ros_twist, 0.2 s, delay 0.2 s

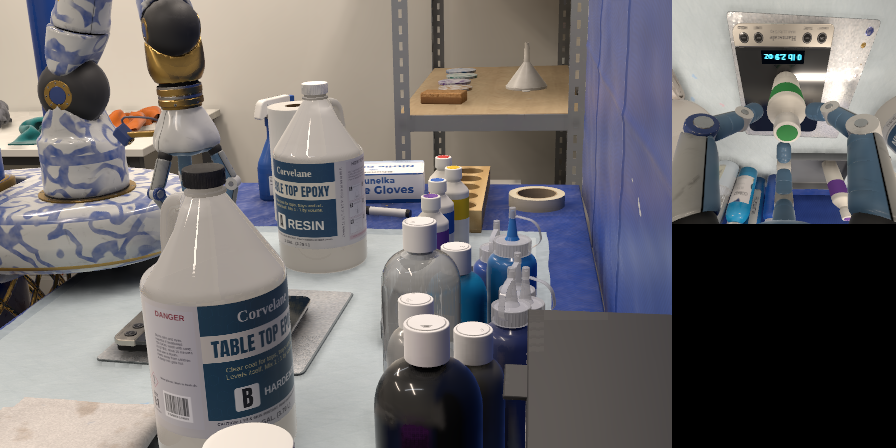R 336 -223 177, 4 -1 -100, 51 86 1, 52, tips 0 -34 146, 30 17 146, -29 17 146. Base. Camera 758 -1303 503, -20 94 -29, 98 19 -5

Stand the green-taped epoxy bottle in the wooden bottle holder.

twist: {linear: {x: 0.000, y: 0.001, z: -0.002}, angular: {x: 0.00, y: 0.00, z: 0.00}}
gripper: {position: 0.052}
thumb: {thumb_x: 0.000, thumb_y: 0.000, thumb_z: 0.000}
index: {index_x: 0.000, index_y: 0.000, index_z: 0.000}
middle: {middle_x: 0.000, middle_y: 0.000, middle_z: 0.000}
cmd_vel: {linear: {x: 0.000, y: 0.000}, angular: {z: 0.00}}
